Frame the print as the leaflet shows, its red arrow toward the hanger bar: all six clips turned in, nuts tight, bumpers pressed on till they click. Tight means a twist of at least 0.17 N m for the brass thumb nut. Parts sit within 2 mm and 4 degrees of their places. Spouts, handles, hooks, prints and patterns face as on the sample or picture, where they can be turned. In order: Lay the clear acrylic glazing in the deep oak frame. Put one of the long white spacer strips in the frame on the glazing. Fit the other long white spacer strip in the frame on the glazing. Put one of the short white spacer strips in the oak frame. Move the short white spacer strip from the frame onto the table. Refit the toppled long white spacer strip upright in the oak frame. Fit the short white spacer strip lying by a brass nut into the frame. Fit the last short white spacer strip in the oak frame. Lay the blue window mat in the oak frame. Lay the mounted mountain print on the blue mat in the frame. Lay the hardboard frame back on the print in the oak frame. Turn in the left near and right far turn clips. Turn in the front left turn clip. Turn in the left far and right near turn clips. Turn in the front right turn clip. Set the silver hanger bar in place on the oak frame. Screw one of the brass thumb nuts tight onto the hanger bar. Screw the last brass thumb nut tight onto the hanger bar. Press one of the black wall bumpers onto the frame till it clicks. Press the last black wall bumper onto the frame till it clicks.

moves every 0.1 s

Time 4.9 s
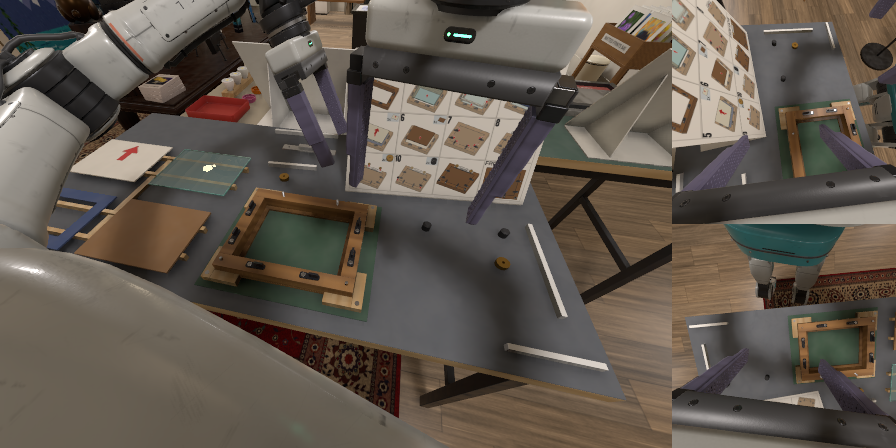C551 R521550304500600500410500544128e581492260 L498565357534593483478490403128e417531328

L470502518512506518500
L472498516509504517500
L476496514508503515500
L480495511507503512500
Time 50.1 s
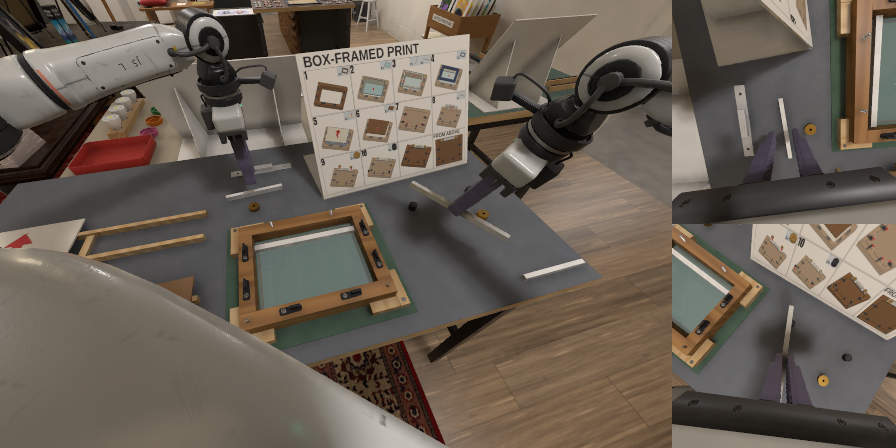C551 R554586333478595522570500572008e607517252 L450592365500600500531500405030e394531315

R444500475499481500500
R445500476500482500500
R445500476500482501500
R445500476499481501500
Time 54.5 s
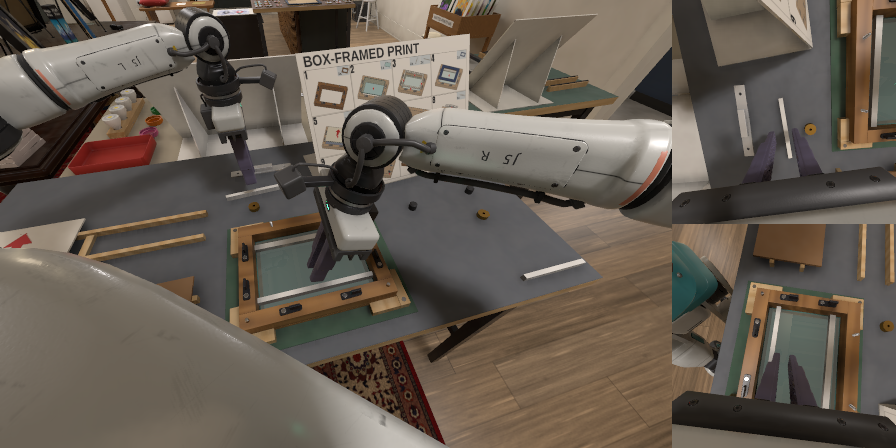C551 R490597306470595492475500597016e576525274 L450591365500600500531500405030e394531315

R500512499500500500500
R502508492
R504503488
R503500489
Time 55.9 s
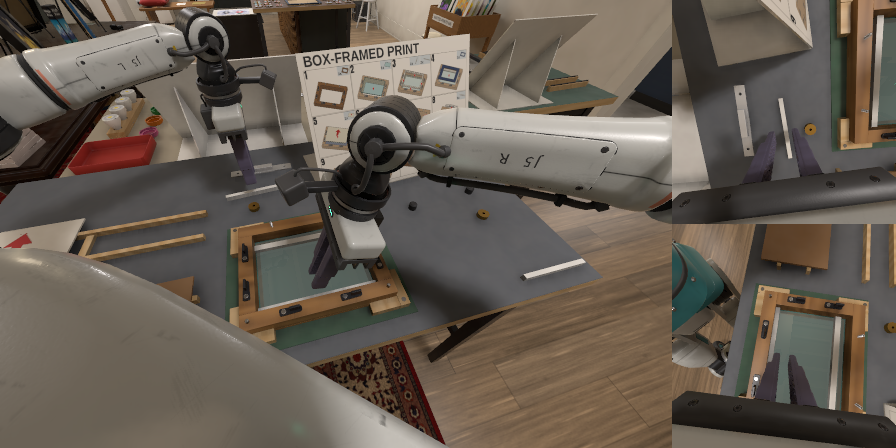C551 R491594301470595492475500597016e578523273 L449591365500600500531500405030e394531315

R500484502
R502485502 L500500500
R512488503500500499500
R525491504500500498514
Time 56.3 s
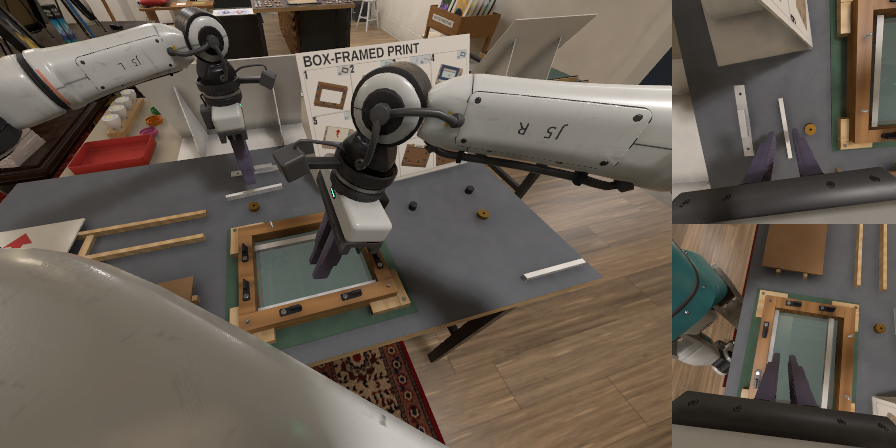C551 R493587302471595492475500597016e579520272 L450591365500600500531500405030e394531315

R542495504501500497500
R555499504501500496500
R560500504501500495500
R560500504501500495500
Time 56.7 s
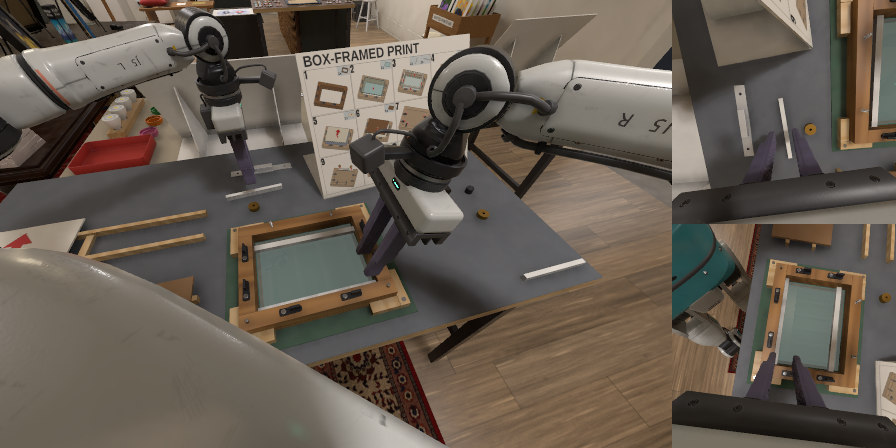C551 R515586304476597494475500597030e593518265 L449591365500600500531500405030e394531315

R561500504501499494500e529497478
R561501505501500494500e526495477
R561501505501500495500
R561500504501500495500
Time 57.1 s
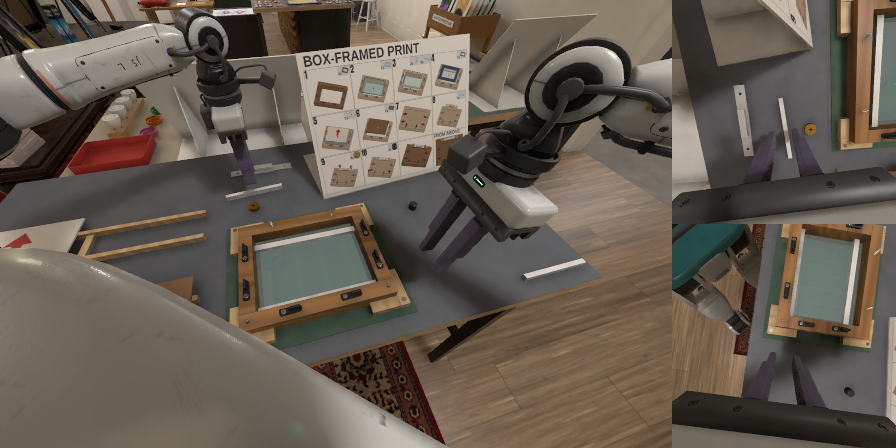C551 R542586306483598496475500597030e605518254 L449591365500600500531500405030e394531315

R561500504501500494500
R560500505501500494500
R560500505501500495500
R561500504501500495500e513499481
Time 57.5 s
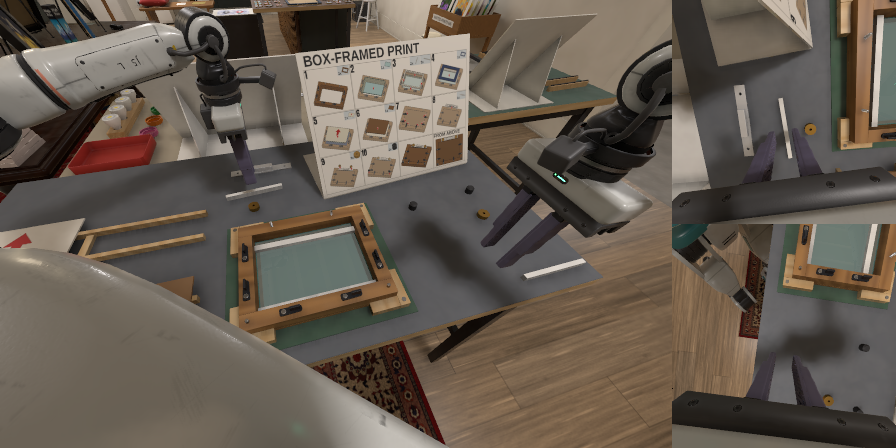C551 R569586308490600498475500597030e614519244 L449591365500600500531500405030e394531315

R561500504501500495500e511498483
R559500504501500494500
R553502504501500495500
R544505504501500496500
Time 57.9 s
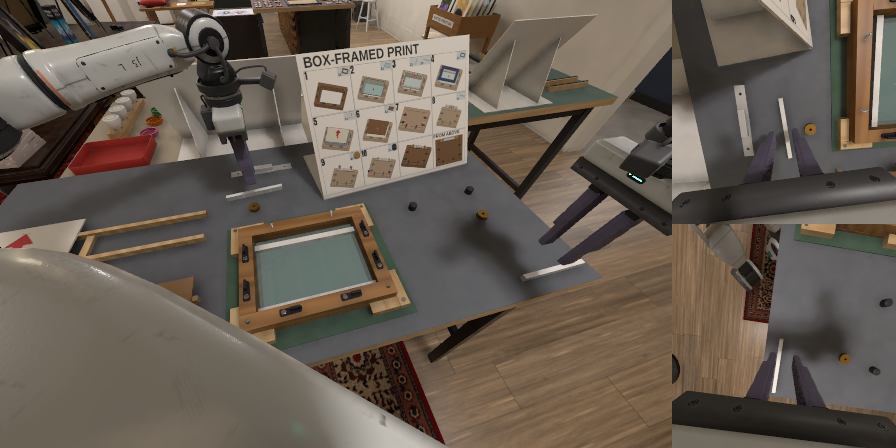C551 R595587310497600499475500597030e618519238 L449592365500600500531500405030e394531315

R528508502501500497500
R513511501
R503511501
R500508501
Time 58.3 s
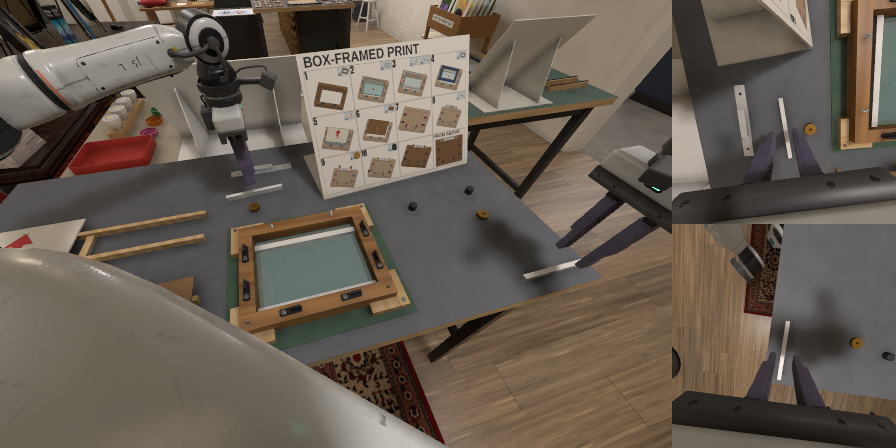C551 R603591310499600500475500597030e619522237 L449592365500600500531500405030e394531315

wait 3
R500500500
hold
hold
R500504499
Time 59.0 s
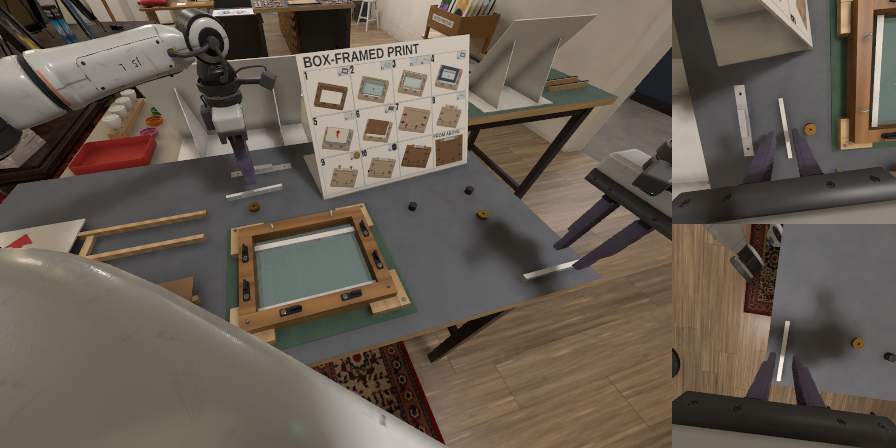C551 R603592310500600500474500597030e619522237 L449592365500600500531500405030e394531315

R500509498
R500515498
R499520499
R500520499
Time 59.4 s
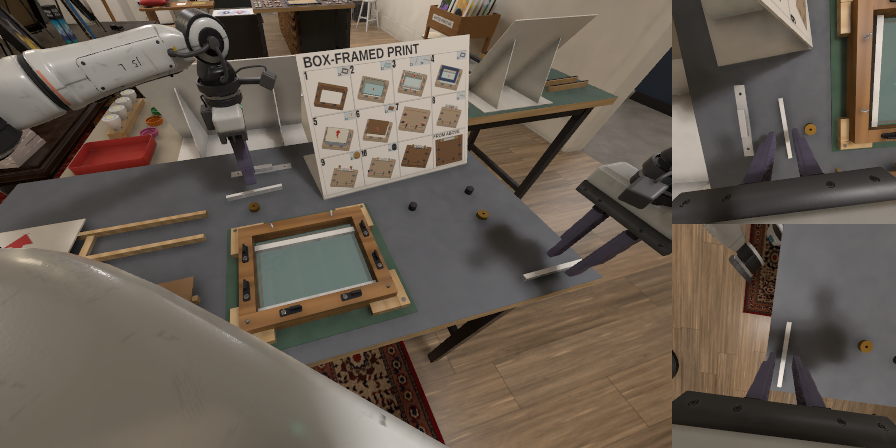C551 R603598309500600500475500597030e619525236 L449592365500600500531500405030e394531315

R500518500
R500512500
R500507500
hold
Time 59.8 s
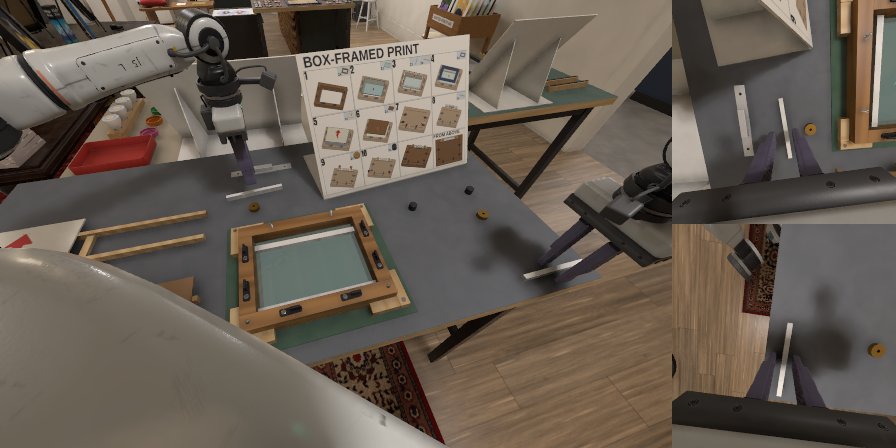C551 R603604309500600500475500597030e620527237 L449592365500600500531500405030e394531315

hold
R500500500500500500477
hold
hold
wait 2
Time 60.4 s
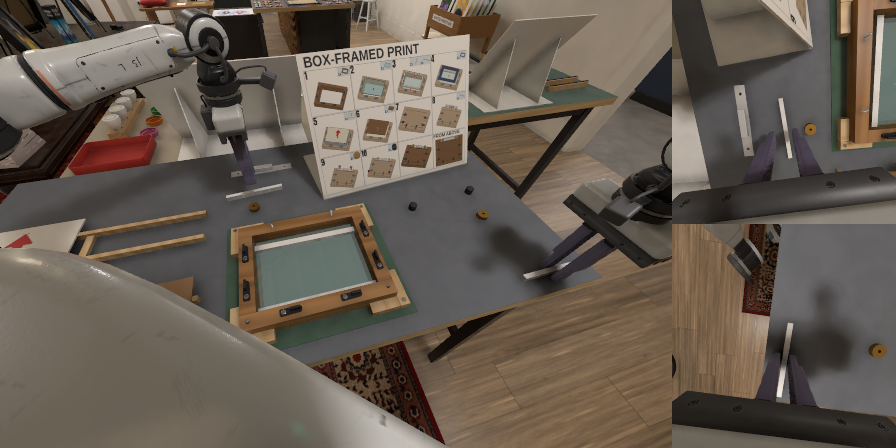C551 R603604309500600500475500597008e620527237 L449592365500600500531500405030e394531315

hold
hold
hold
R500492500
R500483500
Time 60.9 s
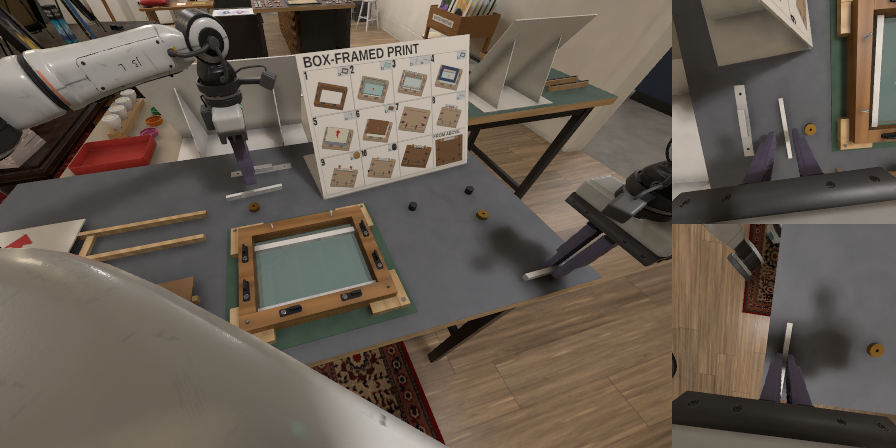C551 R603601309500600500475500597008e619527236 L449592365500600500531500405030e394531315

R499473501
R497466500500501500500e497482501
R487469501500505500500
R474477502500510500500
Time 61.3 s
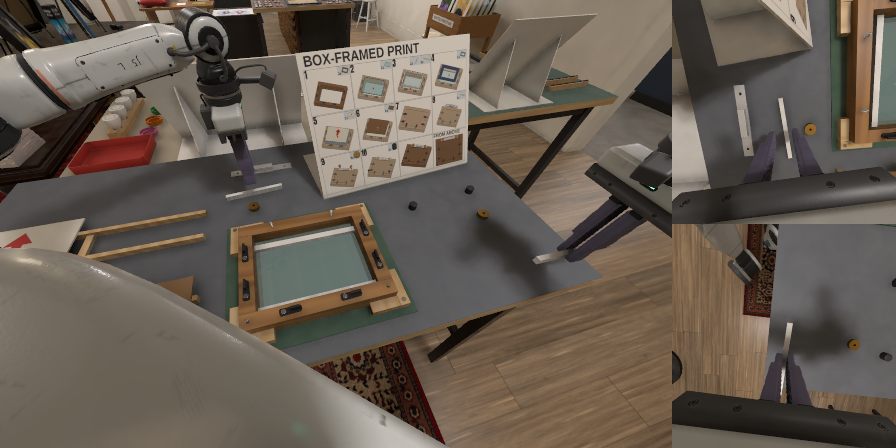C551 R599588310500600500480500598008e619520237 L449591365500600500531500405030e394531315

R459488503500516500500
R448496504499520500500
R442500505499522500500
R441500505500523500500
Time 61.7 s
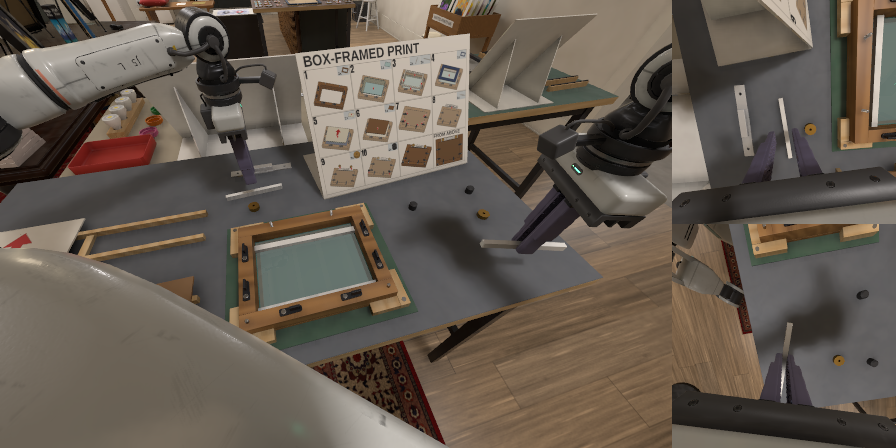C551 R576586312501600499510500599008e613517245 L449591365500600500531500405030e394531315

R441500504501523500500e477490525
R441500504500522501500
R442500505500522501500
R442500505500523501500
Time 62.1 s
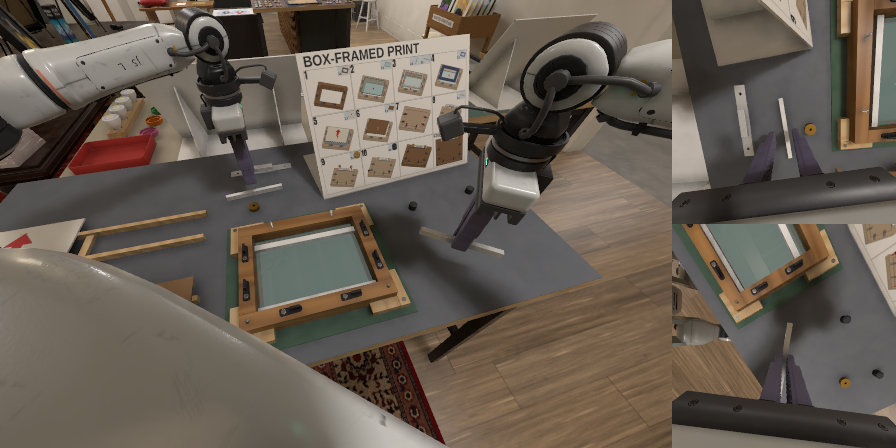C551 R550586314500600499543500590008e601513257 L449591365500600500531500405030e394531315

R441500505501523500500
R441500504501523500500
R442500504500523501500
R443500505500522501500
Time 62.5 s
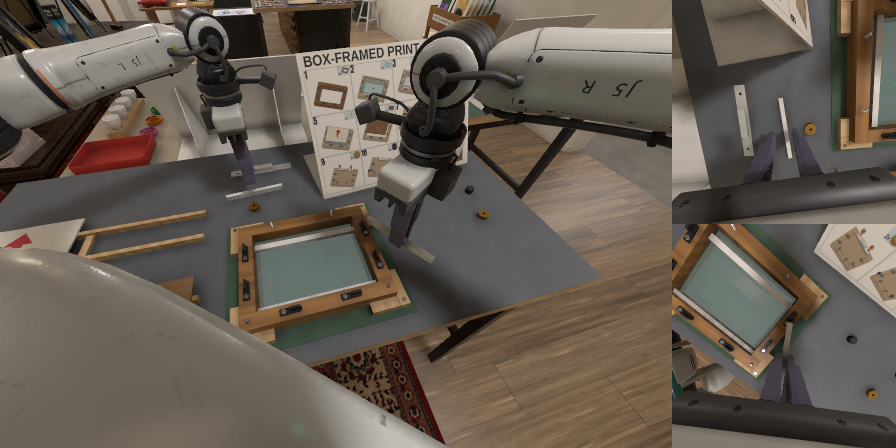C551 R523586316500600499572500570008e584511268 L449591365500600500531500405030e394531315

R445501505501521500500e455495516
R451502504501519500500e458496512
R467506502501513501500
R482509501500507501500
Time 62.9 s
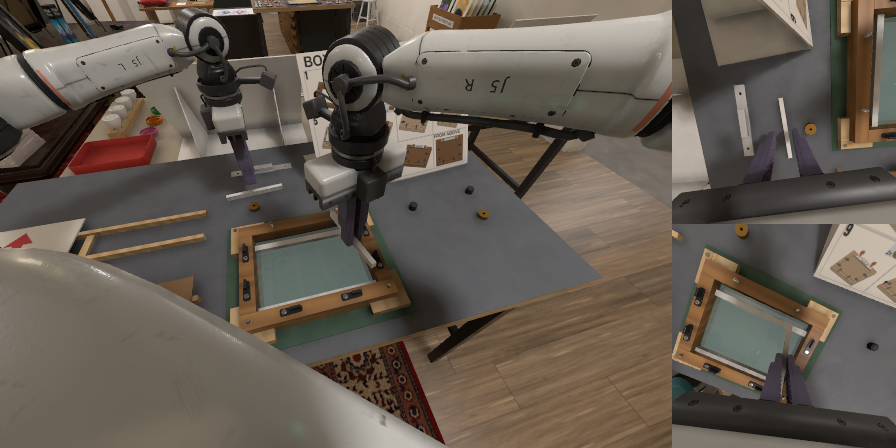C551 R505588317501600500586500550008e566511274 L450592365500600500531500405030e394531315

R493509501
R498507501
hold
R501501500501500500500
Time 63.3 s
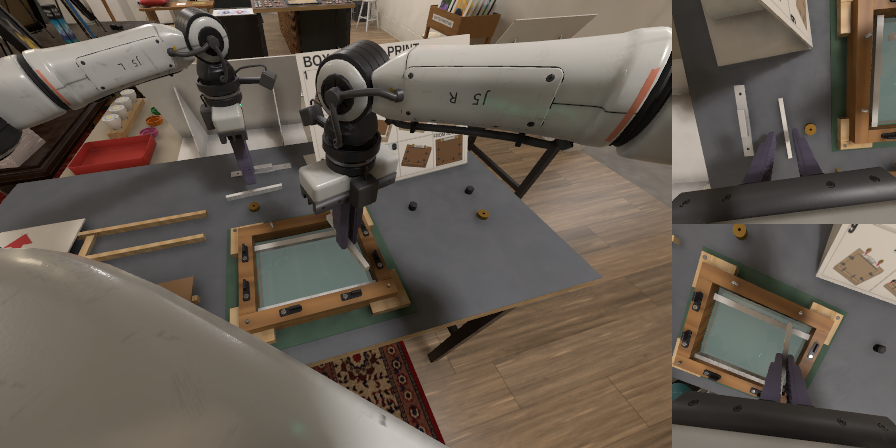C551 R504590317500600500587500549008e564512274 L449592365500600500531500405030e394531315

hold
hold
hold
R500502499
R501505499
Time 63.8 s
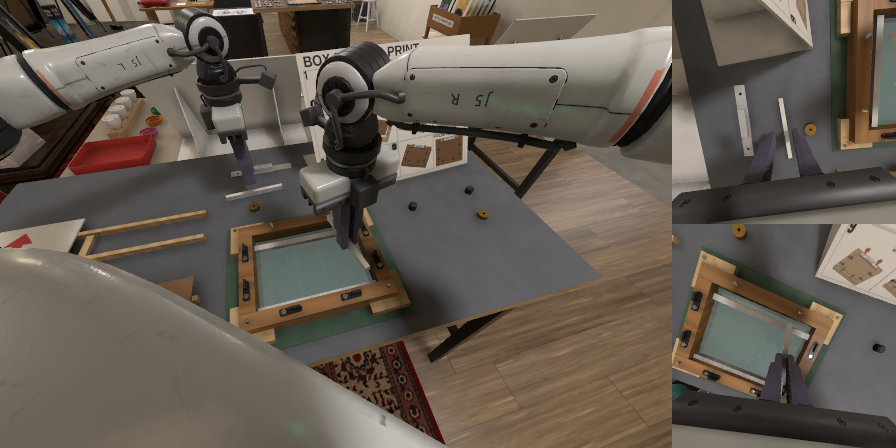C551 R504591317500600500587500549008e565512274 L449592365500600500531500405030e394531315

R501510499
R501513499
R500515499500501500500
R501515500500503500500
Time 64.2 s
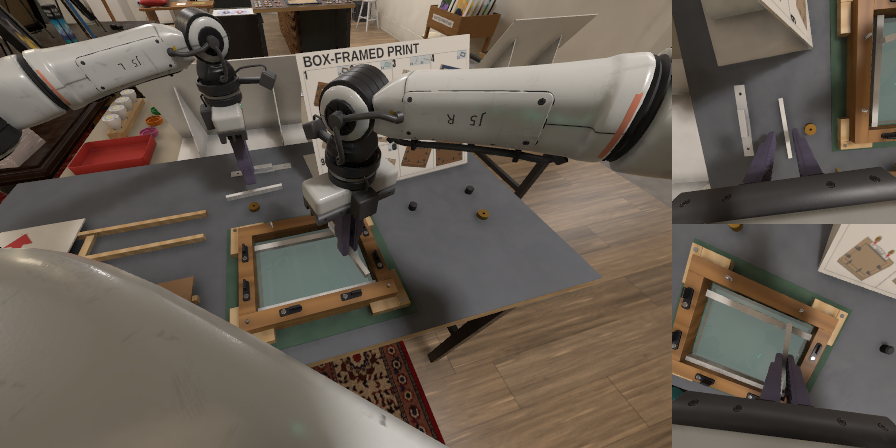C551 R505596317500600500587500549008e565515275 L449592365500600500531500405030e394531315

R503511500500508500500
R505507501500513500500
R507505502500515500500
R507505502499514500500
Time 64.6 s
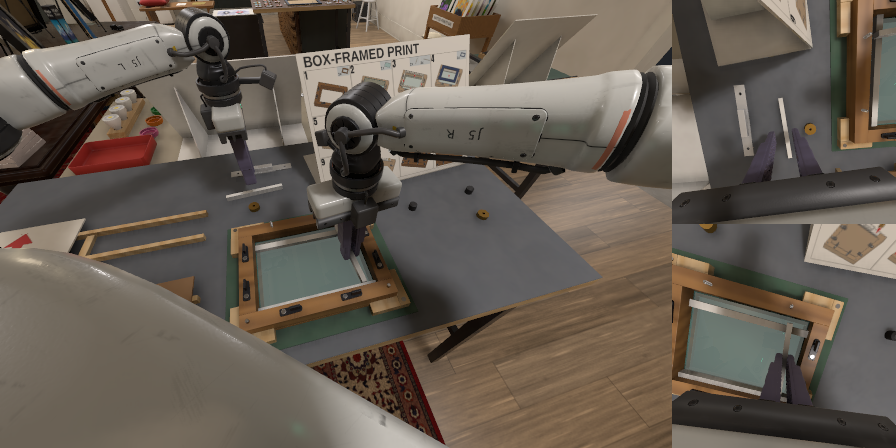C551 R506599317500600500594500534008e567516275 L449591365500600500531500405030e394531315

R505504501499509500500
R503505501500505500508
hold
hold
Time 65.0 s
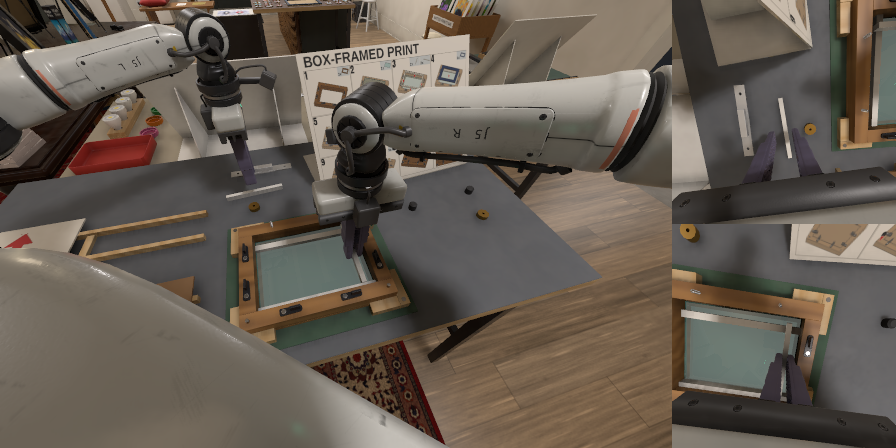C551 R507600318499600500597500526008e567516275 L449592365500600500531500405030e394531315

hold
hold
hold
hold
hold
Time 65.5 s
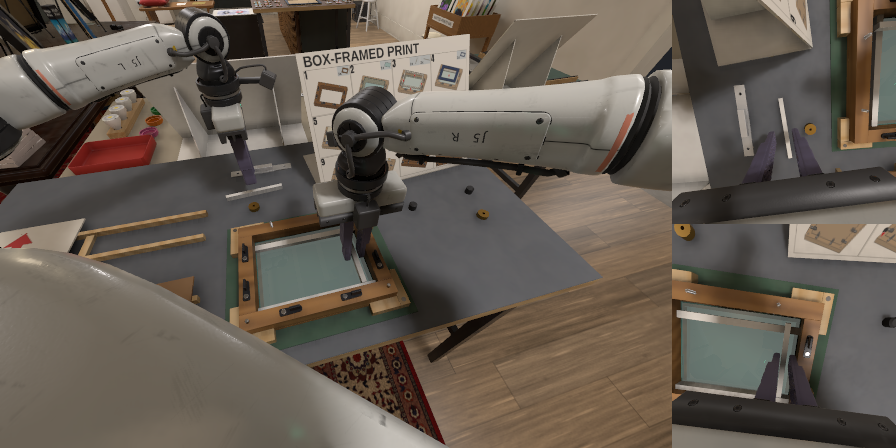C551 R508601318500600500597500525016e567516275 L449591365500600500531500405030e394531315

R500494500
R500488500
R500486500
R499488500
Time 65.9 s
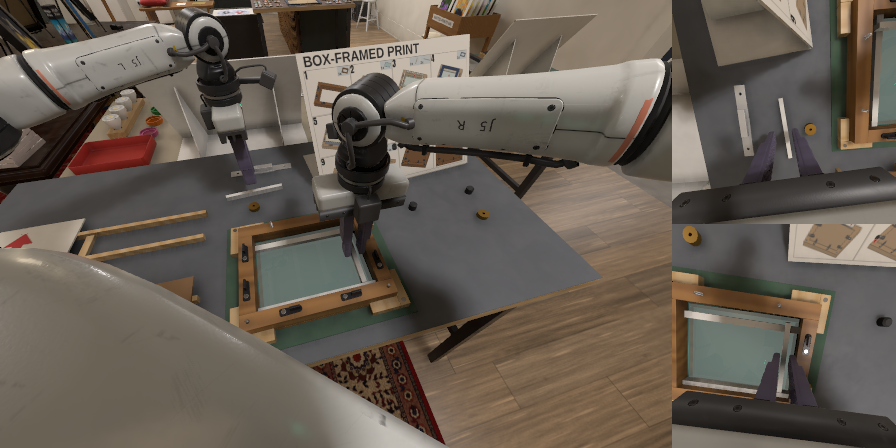C551 R508597318500600500597500525016e567514274 L449591365500600500531500405030e394531315

R495493499
R490499497
R485504496
R484508496
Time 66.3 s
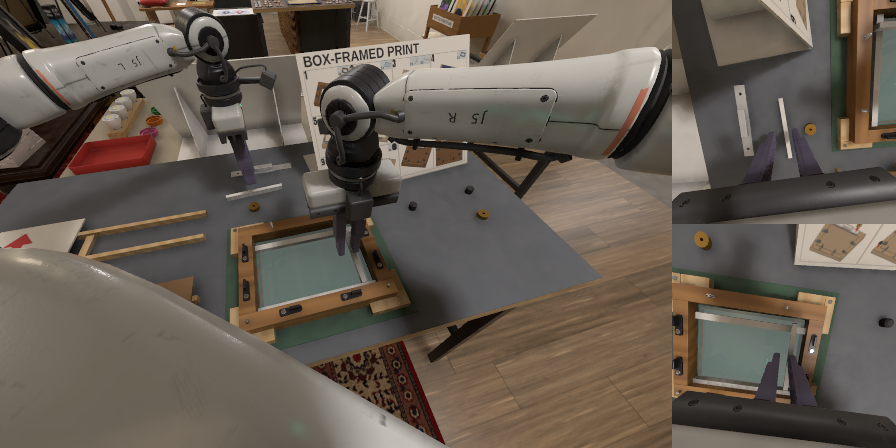C551 R504596317500600500597500525016e565513275 L449591365500600500531500405030e394531315

R492512497
R501514500
R509515502499500500500
R512515502
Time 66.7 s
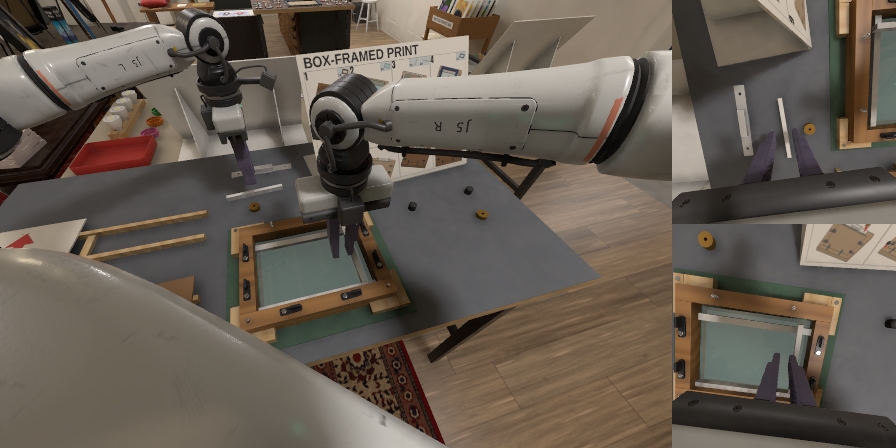C550 R502597317500600502597500525015e564514276 L450591366500600500531500405030e394531316

R514515503
R516515503
hold
hold
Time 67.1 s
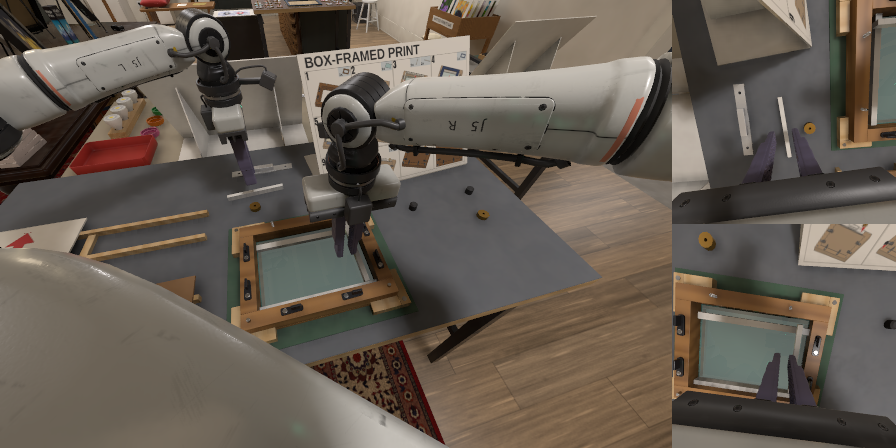C550 R504597317498600502597501526014e566514275 L450592366500600500531500405030e395531316

hold
R511513503
R510510502
R507506501
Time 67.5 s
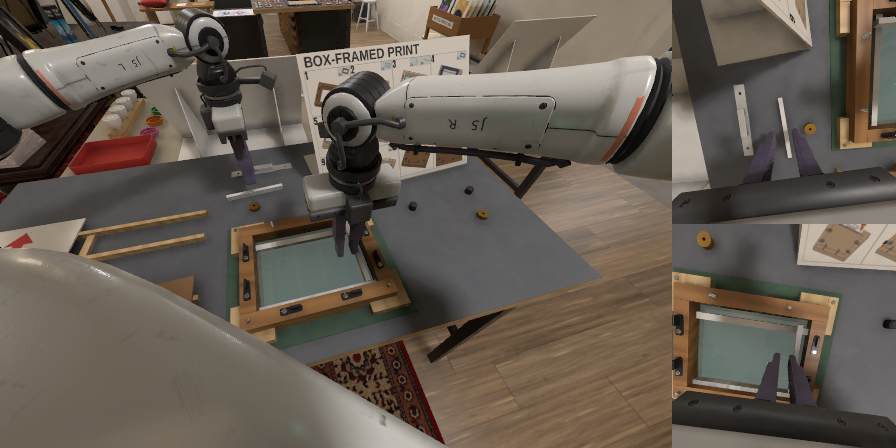C551 R504596317499600501597501526015e566514275 L450591365500600500531500405030e394531315

R503501500
R500496500
R498492500
R498492499
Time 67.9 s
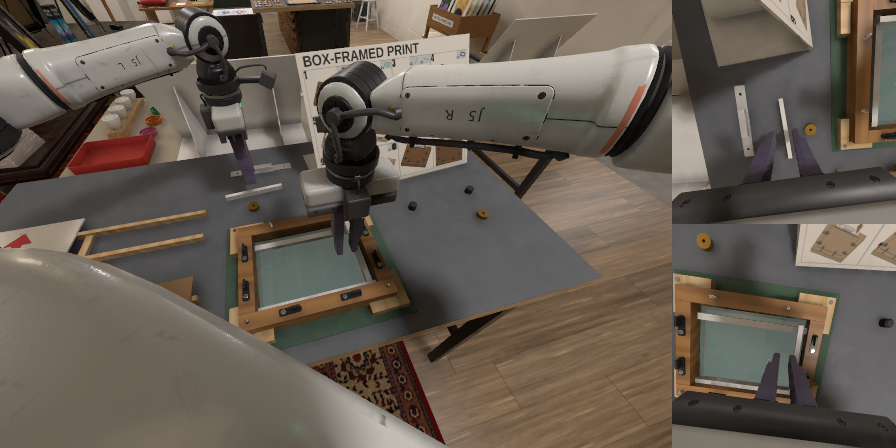C551 R504594317500600500597500525016e565513275 L449591365500600500531500405030e394531315

R500495500
R502497501501500500500
R505498501502500501500
R508499501504500501500
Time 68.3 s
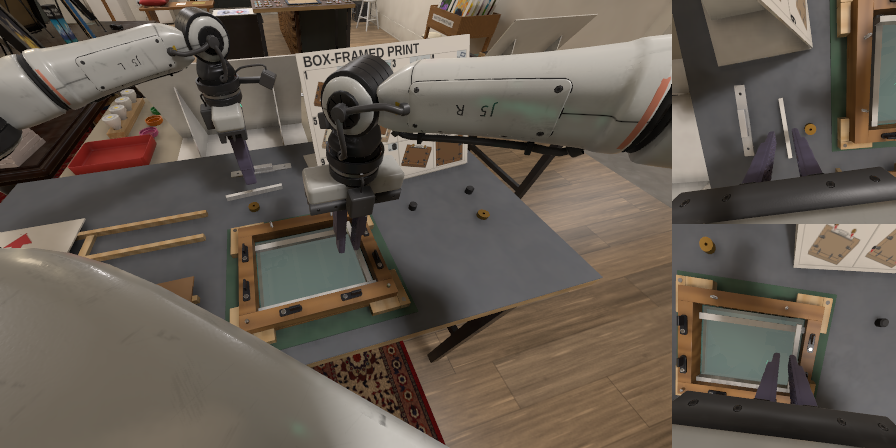C551 R505593317499600502597500525016e566512274 L450591365500600500531500405030e394531315

R509499502505500501500
R507500502503500501500
R504500501502500501500
R501500501501500500500
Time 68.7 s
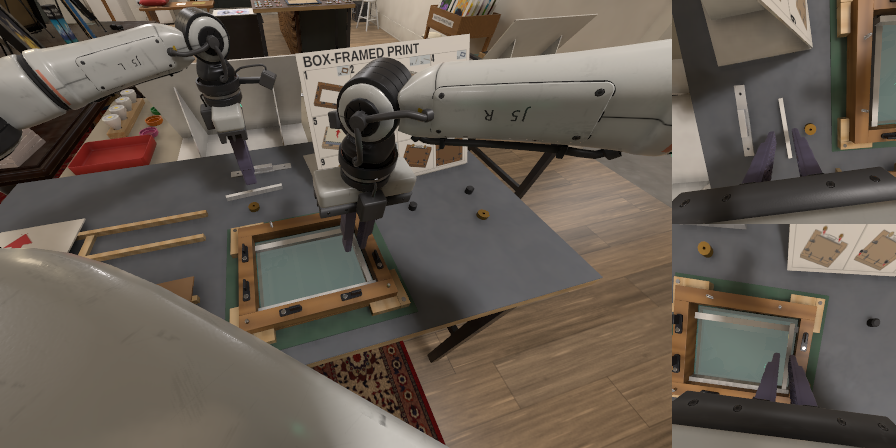C551 R508593317498600507597500525016e571511272 L449591365500600500531500405030e394531315

hold
hold
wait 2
R500503499
R499505499
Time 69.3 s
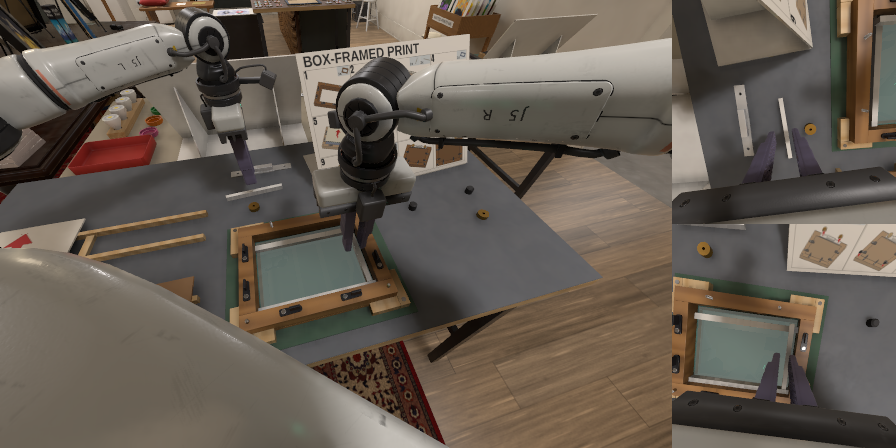C551 R508593318498600507597500525016e571511273 L449591365500600500531500405030e394531315

R498506500500499500500
R497507500
R498507499
R499506499
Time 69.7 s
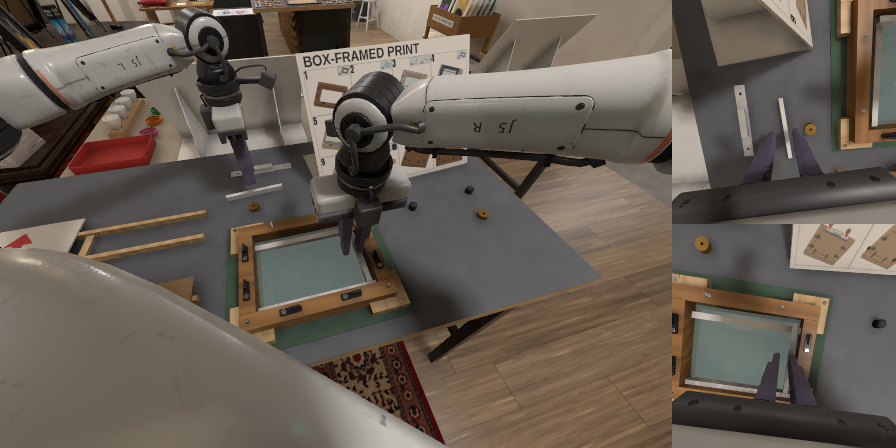C551 R507596317498600507597500526016e570512273 L449592365500600500531500405030e394531315

R500504500
R500503500
R499503500
R497503499
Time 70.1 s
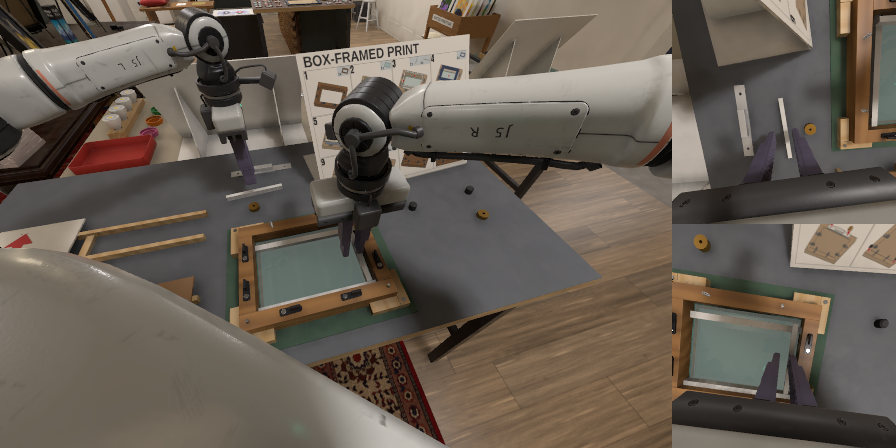C551 R507597317498600507597500526016e570512274 L449591365500600500531500405030e394531315

R495503499
R494503498
R494503498
R495502499
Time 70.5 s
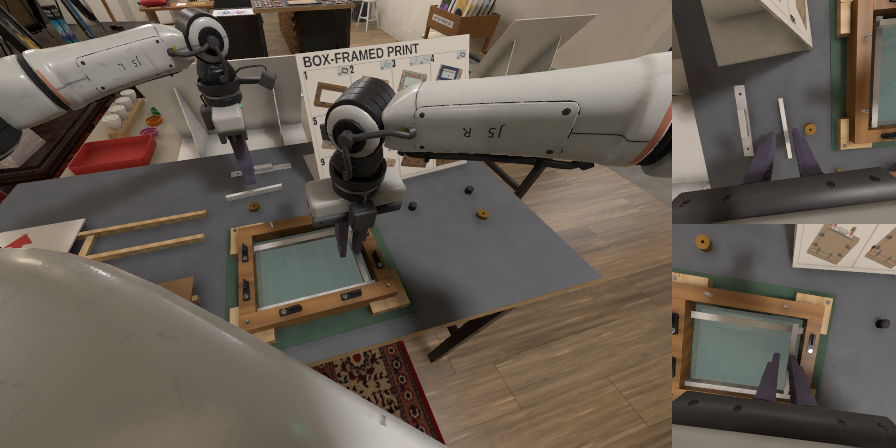C551 R505597317499600507597499526016e568512274 L449592365500600500531500405030e394531315

R496500499
R498498499
R502497501
R506496502
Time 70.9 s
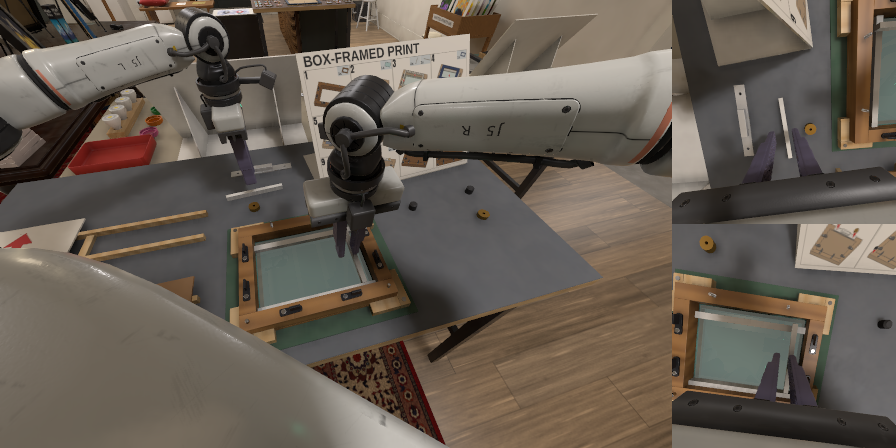C551 R505596317498600507597500526016e568512274 L449592365500600500531500405030e394531315

R507496502
R507497502
hold
R501500500
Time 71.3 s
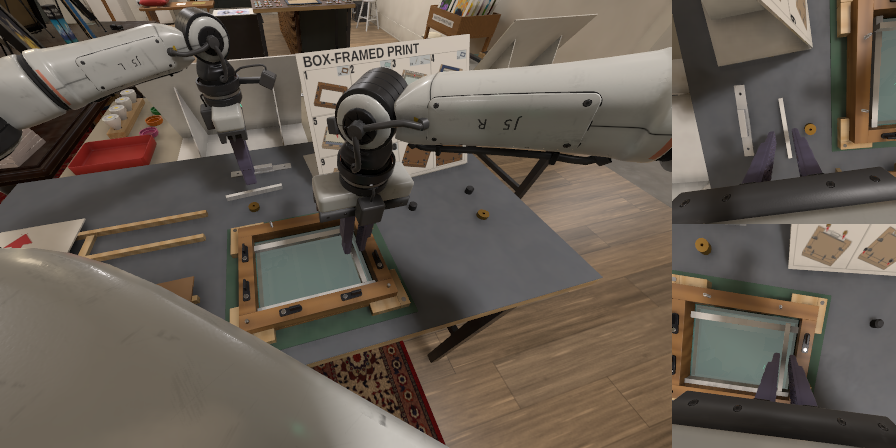C551 R507595318498600507597500526016e570512273 L449591365500600500531500405030e394531315

hold
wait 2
R500501500500499500500
R500503500
R500507499500499500500
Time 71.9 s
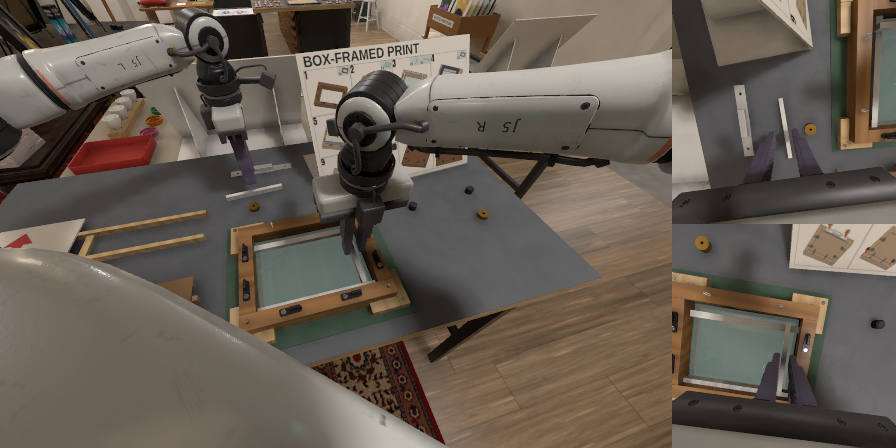C551 R507596317498600507596500527016e570512273 L449592365500600500531500405030e394531315

R500510499500498500500
R500509500
R500507500
hold
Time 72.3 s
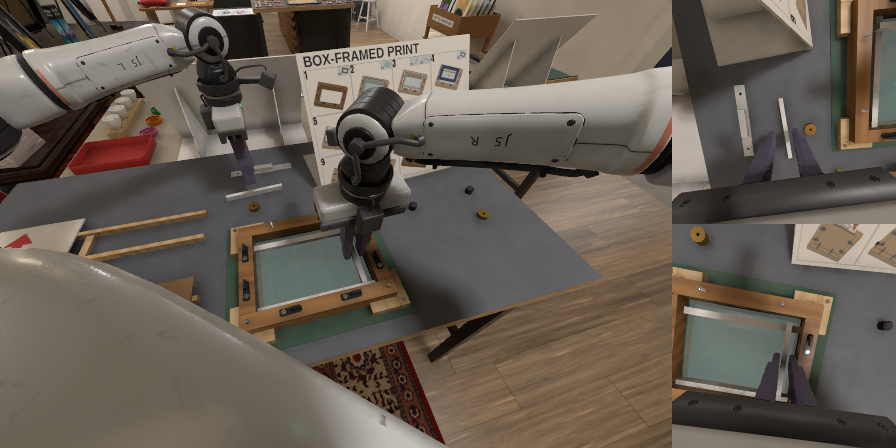C551 R507599317498600507596500528016e571514274 L449592365500600500531500405030e394531315

hold
R500500500500500500491
hold
hold
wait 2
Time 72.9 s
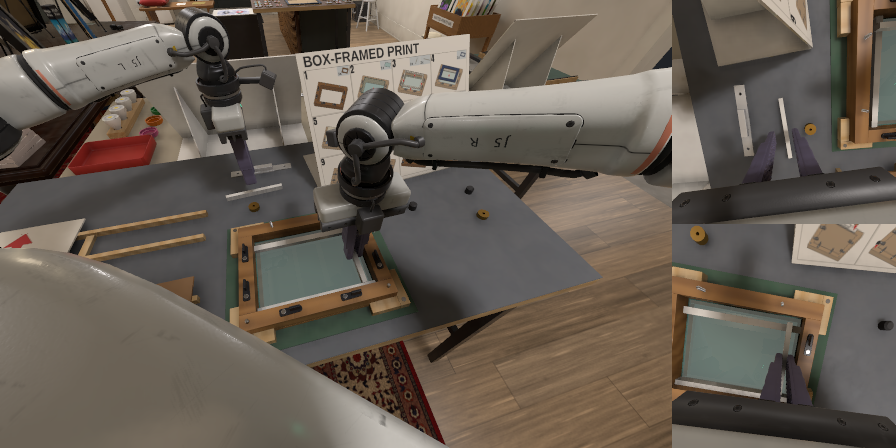C551 R507599317498600507596500528008e571514274 L449592365500600500531500405030e394531315

hold
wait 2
R499497501 L501494498
R499493501 L504488493500500500489
R500485501 L512487480500501499500
